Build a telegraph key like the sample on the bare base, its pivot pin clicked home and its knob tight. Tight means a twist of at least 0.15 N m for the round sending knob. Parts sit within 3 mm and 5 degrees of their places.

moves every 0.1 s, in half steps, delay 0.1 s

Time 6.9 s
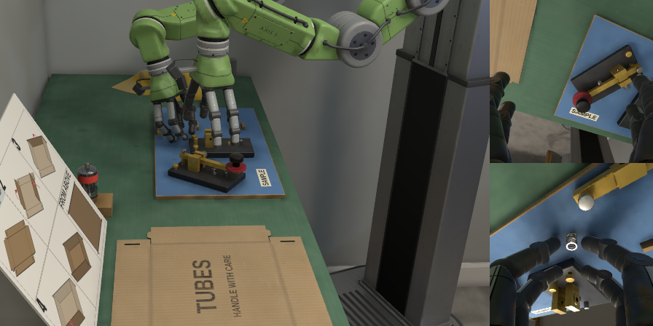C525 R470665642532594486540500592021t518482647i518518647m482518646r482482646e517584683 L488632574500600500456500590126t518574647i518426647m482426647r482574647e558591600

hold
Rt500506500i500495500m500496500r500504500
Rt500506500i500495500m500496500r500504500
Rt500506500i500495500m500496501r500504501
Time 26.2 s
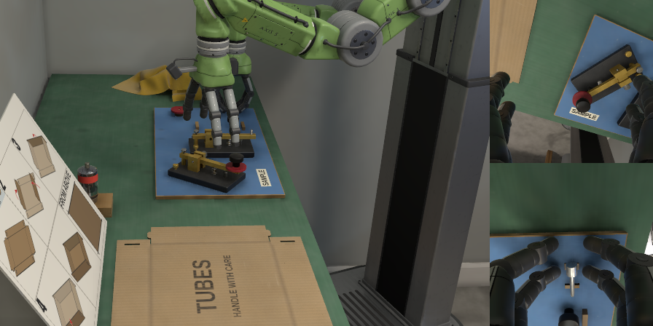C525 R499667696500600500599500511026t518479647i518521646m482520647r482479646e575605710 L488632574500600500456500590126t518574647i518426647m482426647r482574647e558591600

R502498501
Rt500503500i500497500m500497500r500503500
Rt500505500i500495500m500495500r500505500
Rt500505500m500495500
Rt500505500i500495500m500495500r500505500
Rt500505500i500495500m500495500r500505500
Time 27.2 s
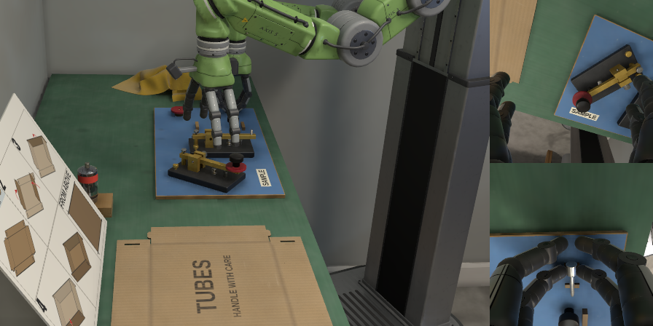C525 R499667696500600500599500511005t518490647i518511647m482513647r482487647e575605710 L488632574500600500456500590126t518574647i518426647m482426647r482574647e557591600

R502500501t500505500i500495500m500500499r500500499
Rt500502500i500497500m500497499r500502499
Rt500503498i500495497m500492497r500507498
Rt500507496i500490494m500487495r500513495
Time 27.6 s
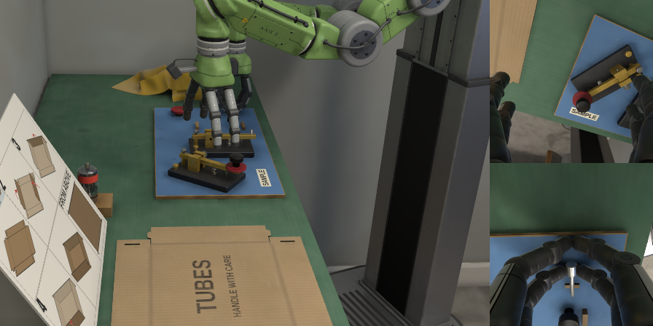C525 R499667696500600500599500511000t518494647i518508647m482513647r482487647e575605710 L488632574500600500456500590126t518574647i518426647m482426647r482574647e557591600

Rt500511494i500485491m500482492r500518492
Rt500504498i500494498m500491497r500508497
R502498501t500501499i500497499m500494498r500505498
R502488501i500498499
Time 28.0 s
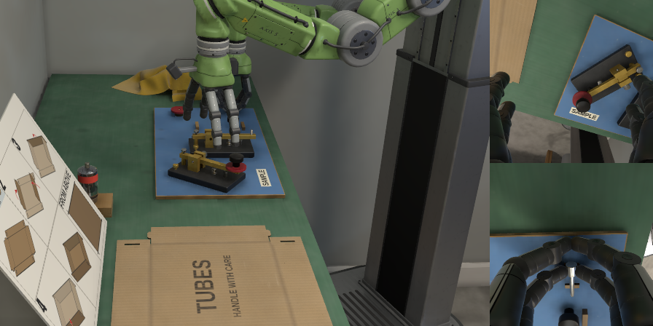C525 R499667696500600500599500511000t518495646i518507646m482511647r482488646e575605710 L488632574500600500456500590126t518574647i518426647m482426647r482574647e557591600

R501474498t500501499
R497458485i500498499
R489450466r500506498
R478464437
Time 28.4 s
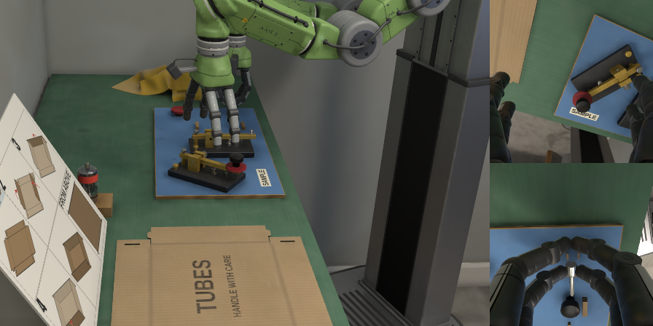C525 R499661695500600500599500511000t518494646i518507646m482512647r482487646e575604710 L488632574500600500456500590126t518574647i518426647m482426647r482574647e557591600

R468486414
R464498400
R465500398
R466498401i500497499
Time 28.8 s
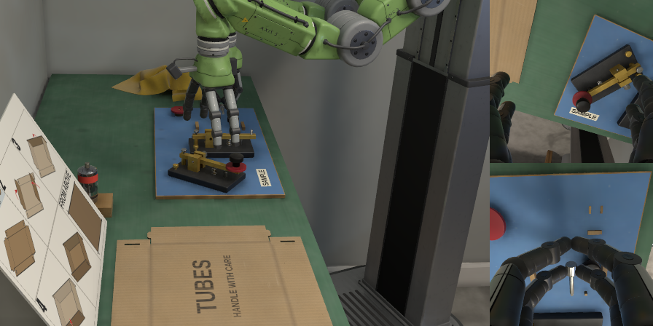C525 R492658677500600501599500511000t518494646i518507646m482512647r482487646e564603707 L488632574500600500456500590126t518574647i518426647m482426647r482574647e557591600

R467498406t500502499
R476498420t500503499
R485500437
R495504459
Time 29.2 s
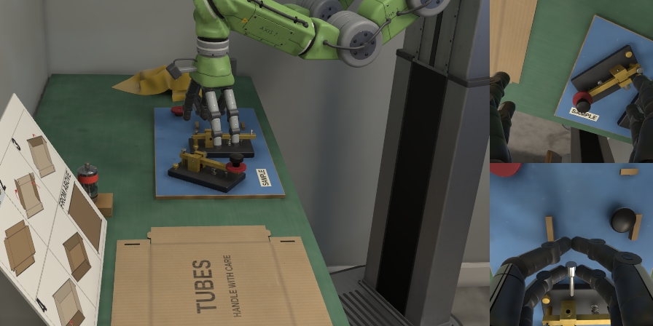C525 R485658659500600501599500511000t518494646i518507646m482512647r482487646e552603699 L488632574500600500456500590126t518574647i518426647m482426647r482574647e558591600

R501506473
R503504486
hold
hold
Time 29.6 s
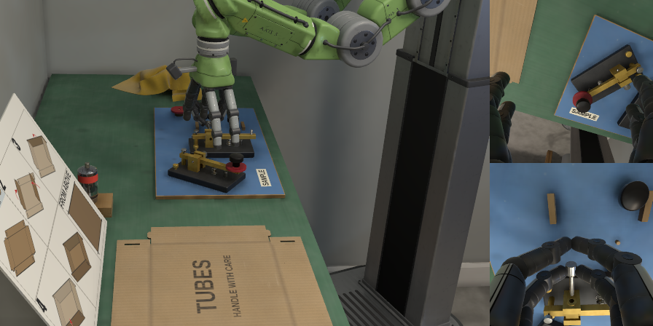C525 R485659653500600500599500511000t518494646i518507646m482512647r482487646e549603696 L488632574500600500456500590126t518574647i518426647m482426647r482574647e558591600

hold
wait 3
R501500503
hold
hold
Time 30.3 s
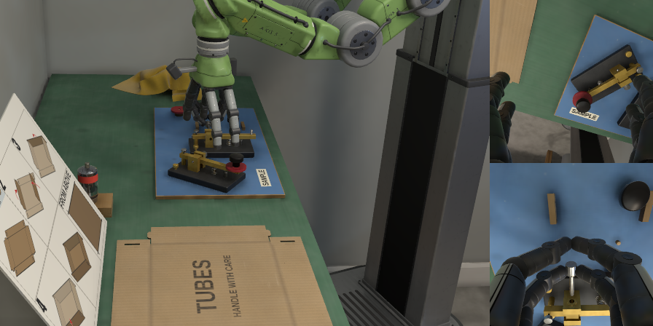C525 R485659654500600500599500511000t518494646i518507646m482512647r482487646e549603696 L488632574500600500456500590126t518574647i518426647m482426647r482574647e558591600

hold
R500498496
R501498489
R502498488
R502498488
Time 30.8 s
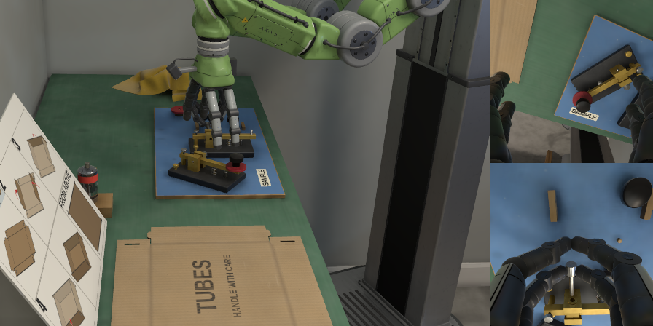C525 R485660652500600500599500511000t518494646i518507646m482512647r482487646e549603696 L488632574500600500456500590126t518574647i518426647m482426647r482574647e558591600

R504498489
R505498487
R503498486
R503498486
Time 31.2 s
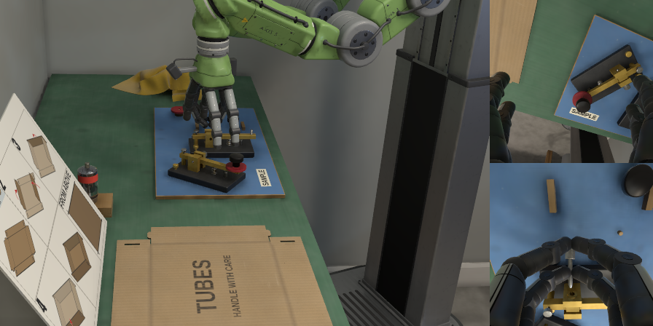C525 R485659650500600500599500511000t518494646i518507646m482507645r482492645e548602695 L488632574500600500456500590126t518574647i518426647m482426647r482574647e558591600

R503498486
R504500489
R504500493
hold
